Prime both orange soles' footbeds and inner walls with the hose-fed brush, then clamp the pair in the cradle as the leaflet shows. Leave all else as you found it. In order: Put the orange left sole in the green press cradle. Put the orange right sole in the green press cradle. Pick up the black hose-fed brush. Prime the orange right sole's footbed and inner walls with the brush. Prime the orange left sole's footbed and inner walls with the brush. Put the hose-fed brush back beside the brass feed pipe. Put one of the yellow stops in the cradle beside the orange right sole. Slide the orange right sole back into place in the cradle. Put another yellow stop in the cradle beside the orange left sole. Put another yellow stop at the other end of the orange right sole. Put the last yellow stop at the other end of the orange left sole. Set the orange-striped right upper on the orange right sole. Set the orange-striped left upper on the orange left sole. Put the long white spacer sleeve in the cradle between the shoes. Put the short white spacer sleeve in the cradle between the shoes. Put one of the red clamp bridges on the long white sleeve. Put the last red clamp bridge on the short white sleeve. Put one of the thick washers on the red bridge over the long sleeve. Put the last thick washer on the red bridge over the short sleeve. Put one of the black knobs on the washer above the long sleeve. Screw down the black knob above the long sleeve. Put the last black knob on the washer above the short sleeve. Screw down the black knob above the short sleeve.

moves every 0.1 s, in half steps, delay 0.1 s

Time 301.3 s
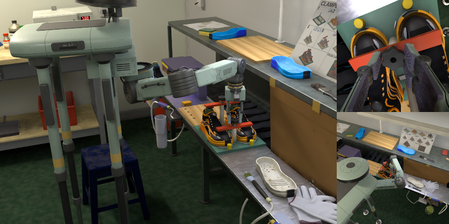C522 R564684664500600500400500507041e506617595

hold
R500500500500494500500
R500500500500460500500
R500500500500424500500
R500500500500400500500
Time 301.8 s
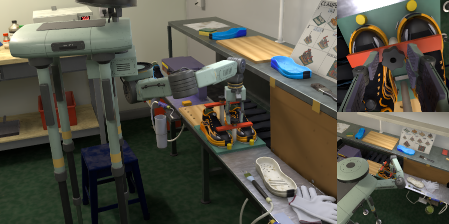C522 R564684664500600500401500489044e506618595

R500500500500390500500
R500500500500386500500e508538493
R501500502500386500500
R501500502500384500500
R498500501500386500500
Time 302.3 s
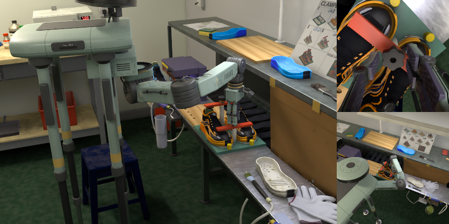C522 R564684664500600500456500410044e508626593

R500500500500388500500
R500500500500384500500
R500500500500386500500
R498500501500386500500
R500500500500386500500e506528500
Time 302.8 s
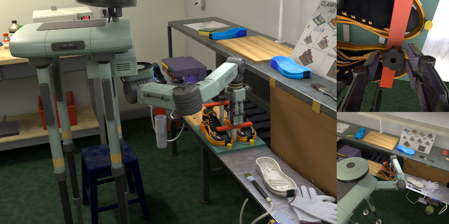C522 R564684664500600500553500415044e510632592

R500502500500384500500
R500502500500384500500
R500500500500384500500e498486501
R499498498500384500500
R499498498500384500500
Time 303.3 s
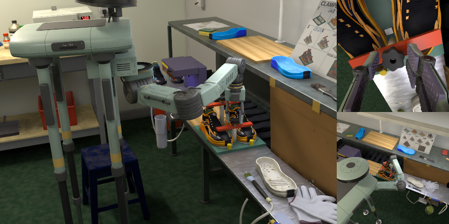C522 R564684664500600500599500512044e510635592

R500502500500384500500
R500502500500386500500e501496502
R500500500500386500500e496480500
R499498498500384500500
R500500500500384500500
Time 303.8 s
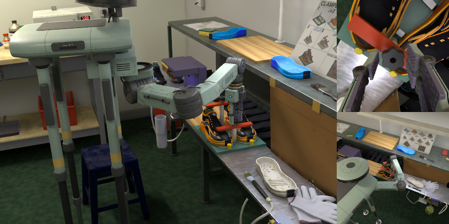C522 R564684664500600500540500592044e510636592

R500500500500388500500e502512499
R500500500500392500500e495486498
R500500500500404500500
R500500500500440500500
hold
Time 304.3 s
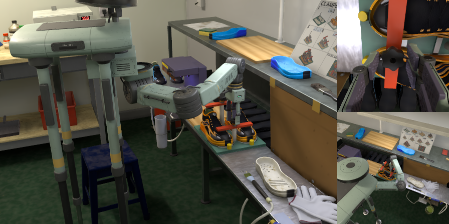C522 R564684664500600500458500591044e510636592

hold
R500500500500500500460
R500500500500500500460
R500500500500500500460
R500500500500500500463
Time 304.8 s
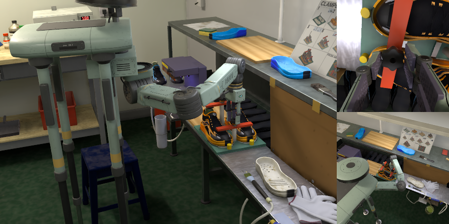C522 R564684664500600500456500590035e510636592

hold
hold
hold
hold
R500500500500506500500
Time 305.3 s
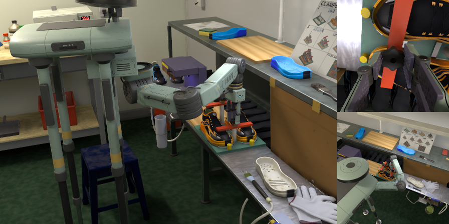C522 R564684664500600500456500590034e510636592

R500500500500540500500
R500500500500576500500
R500500500500598500500
R500500500500608500500
R500500500500614500500
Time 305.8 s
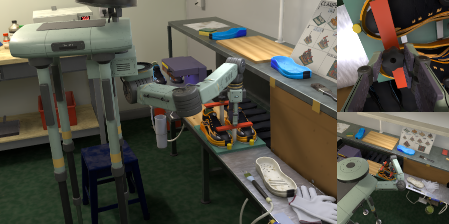C522 R564684664500600500521500598034e509632592

R500500500500612500500
R500500500500614500500
R500500500500614500500
R500500500500614500500
R500500500500614500500
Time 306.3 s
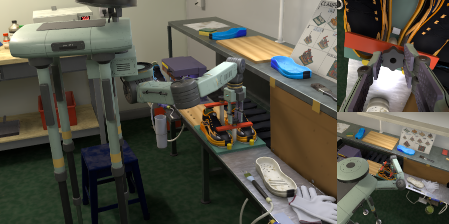C522 R564684664500600500590500544034e508627593

R500500500500614500500
R500500500500614500500
R500500500500616500500
R500500500498612501500e498478505
R500500500498614501500e501492502
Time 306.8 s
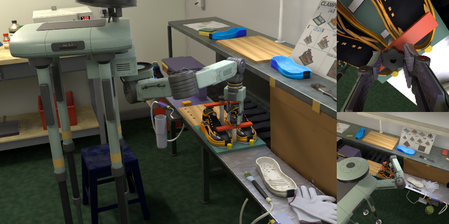C522 R564684664500600500578500438034e506617595

R500500500500614500500
R500500500500612500500e503504501
R499500498500610500500e502506499
R499500498500608500500
R500500500500598500500e502504499
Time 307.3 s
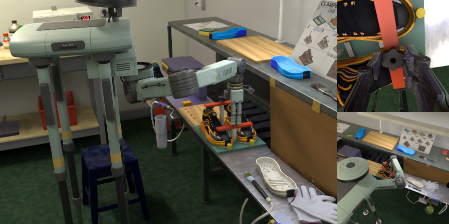C522 R564685664500600500490500401034e506616595

R500500500500574500500e503516497
R498500501500554500500
R498500501500540500500
R498500501500538500500
R498500501501538502500
